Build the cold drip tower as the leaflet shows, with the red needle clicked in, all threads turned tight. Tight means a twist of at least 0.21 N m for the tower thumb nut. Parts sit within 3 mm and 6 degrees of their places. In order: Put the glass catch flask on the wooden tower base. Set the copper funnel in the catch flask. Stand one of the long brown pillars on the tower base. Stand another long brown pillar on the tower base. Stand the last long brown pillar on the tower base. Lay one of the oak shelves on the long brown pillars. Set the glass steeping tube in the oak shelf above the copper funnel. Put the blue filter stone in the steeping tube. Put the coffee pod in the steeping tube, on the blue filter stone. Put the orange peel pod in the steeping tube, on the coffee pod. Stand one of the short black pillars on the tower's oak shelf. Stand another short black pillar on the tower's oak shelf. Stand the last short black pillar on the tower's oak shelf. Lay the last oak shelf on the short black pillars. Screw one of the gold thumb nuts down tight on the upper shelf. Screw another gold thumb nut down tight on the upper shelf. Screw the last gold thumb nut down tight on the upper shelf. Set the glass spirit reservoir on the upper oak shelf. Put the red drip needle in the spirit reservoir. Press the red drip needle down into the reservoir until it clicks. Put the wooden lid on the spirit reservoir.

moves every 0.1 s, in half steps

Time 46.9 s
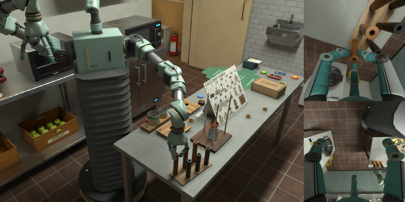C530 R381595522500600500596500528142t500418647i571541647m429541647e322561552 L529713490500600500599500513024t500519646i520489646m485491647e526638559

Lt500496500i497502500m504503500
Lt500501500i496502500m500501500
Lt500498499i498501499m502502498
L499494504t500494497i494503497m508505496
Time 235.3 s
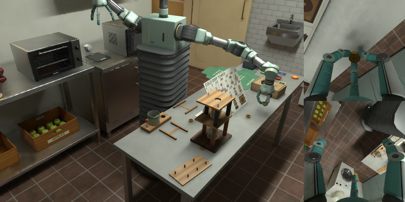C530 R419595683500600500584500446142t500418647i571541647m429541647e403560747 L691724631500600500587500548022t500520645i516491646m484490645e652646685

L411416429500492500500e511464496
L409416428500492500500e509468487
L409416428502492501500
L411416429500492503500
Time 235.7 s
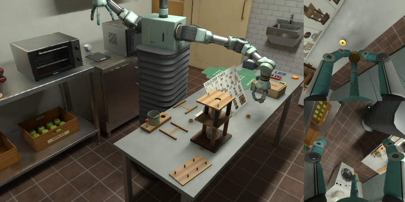C530 R419595683500600500584500446142t500418647i571541647m429541647e403560747 L677710618500600501585499553022t500520645i516491646m484490645e653640684

L412414428500492503500
L411414429499492502500
L409414428500492500500e500470442
L409416428500492500500
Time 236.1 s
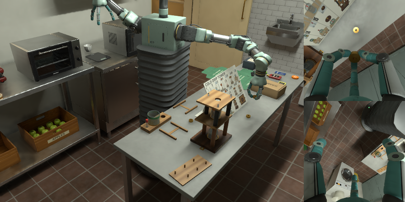C530 R419595683500600500584500446142t500418647i571541647m429541647e403560747 L662696606500600500582500557022t500520645i516491646m484490645e654633677

L412416428
L412416428499492502500
L411414429500492503500
L411414429502492501500
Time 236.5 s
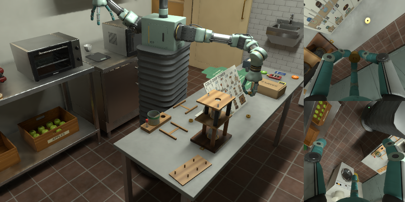C530 R419595683500600500584500446142t500418647i571541647m429541647e403560747 L647683593499600500580500560022t500520645i516491646m484490645e653628665

L409416428502492501500e474468410
L409418428500492500500e469474407
L406424425499492502500e461476401
L403430423499492502500
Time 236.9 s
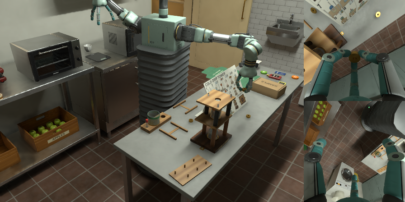C530 R419595683500600500584500446142t500418647i571541647m429541647e403560748 L632670580499600501577500564022t500520645i516491646m484490645e648623649

L400440420500492500500
L397452417500492500500i466517473m530521476
L395462416500492500500
L392472414500492500500
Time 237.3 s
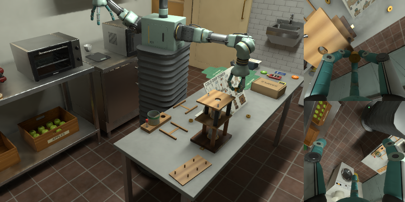C530 R419595683500600500584500446142t500418647i571541647m429541647e403560748 L615662565499600501574500568022t500520645i515490645m483491646e639618632

L392480414500492500500
L391484412500492500500i468519475m532519475
L392486414497492500500
L394486415497492500500e390476414
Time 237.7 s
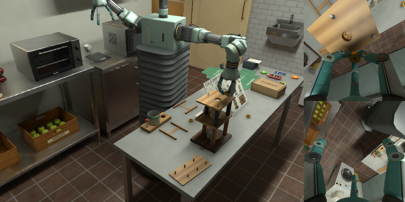C530 R419595683500600500584500446142t500418647i571541647m429541647e403560748 L597660550499600502570500571022t500520645i515490645m482491646e624614616

L408498426i469519476m533518475
L432516447498496499500
L459526471
L481520489499498502500
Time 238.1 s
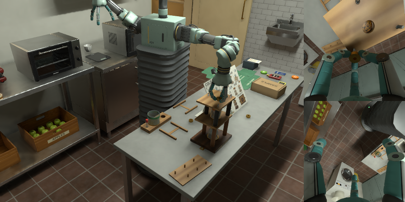C530 R418595683500600500584500446142t500418647i571541647m429541647e403561748 L586663540499600501569499573022t500520645i515490645m483491646e610613606

L494508498
hold
hold
hold
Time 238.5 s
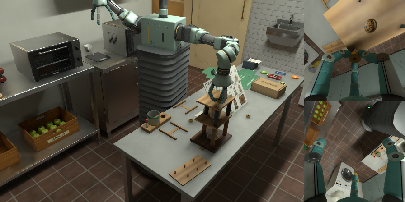C530 R419595683500600500584500446142t500418647i571541647m429541647e403560748 L586664540498600501568501573022t500520645i515490645m483491646e610614606

hold
hold
L499496504
hold
L499496507i469520476m533518474
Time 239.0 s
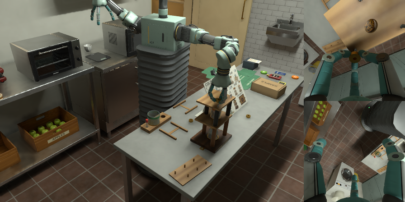C530 R419595683500600500584500446142t500418647i571541647m429541647e403561748 L586664540498600501569501573022t500520645i515490645m483491646e610614606

hold
hold
hold
L502506504500500497500
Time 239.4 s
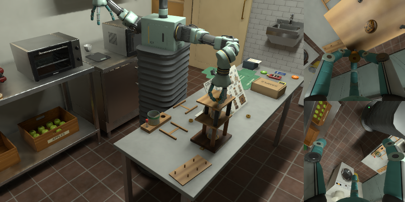C530 R419595683500600500584500446142t500418647i571541647m429541647e403560748 L586664540498600501569501573022t500520645i517492646m485489645e610614606

L503516503498500496500i466518474m530520476
L503522503
L502522504
L500520503
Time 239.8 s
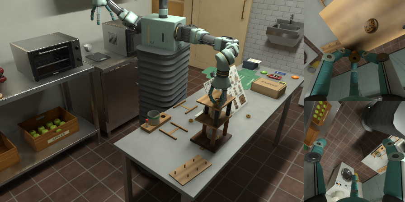C530 R419595683500600500584500446142t500418647i571541647m429541647e403560748 L586668540500600500568500573022t500520645i517492646m485490645e610615606

L499518504
hold
L499506504
hold
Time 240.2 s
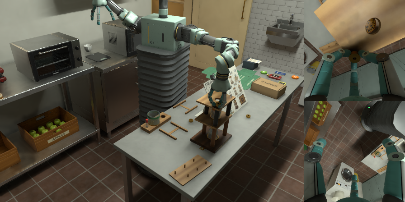C530 R419595683500600500584500446142t500418647i571541647m429541647e403561748 L586671540500600500568500573022t500520645i517492646m484490645e611617606

hold
hold
L499498504500522500500t500476486i468516476m528520478
L499498504500548500500t500477487i469515478m527519480
L499498504498584499500t500477488i470515479m527518481
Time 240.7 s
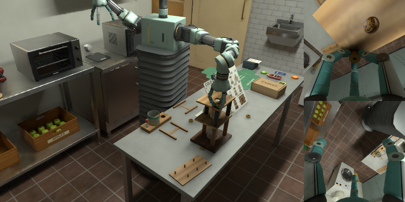C530 R419595683500600500584500446142t500418647i571541647m429541647e403561748 L586671540500600500576500565022t500520645i516490646m483491645e611616606

L500498506498612499500t500478488i472516480m527517481
L500498506500630500500m527516481
L502498504500638500500i473516481
L502498504500640500500t500479489i474516482m527515482
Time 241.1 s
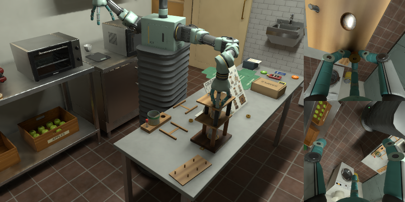C530 R419595683500600500584500446142t500418647i571541647m429541647e403561748 L586671540500600500600500503023t500520645i515490645m482491646e611615607

L502498504500640500500
L500498503500640500500
L500498503500640500500
L500498503500640500500
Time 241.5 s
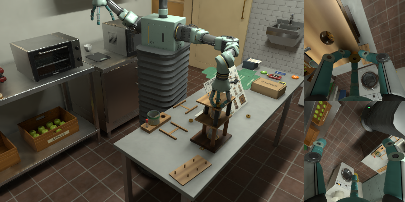C530 R419595683500600500584500446142t500418647i571541647m429541647e403560748 L586671540500600500571500430023t500520645i515490645m483491646e611614607

L500498503500642500500
L500498503500642500500
L500498503500642500500
L500496503500640500500
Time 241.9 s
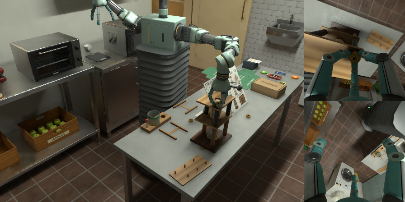C530 R419595683500600500584500446142t500418647i571541647m429541647e403560748 L587671540500600500497500400023t500520645i515490645m483491646e611613607

L500496503500640500500
L500496503500640500500i475516482m527515482
L500496503500640500500
L500496503500640500500
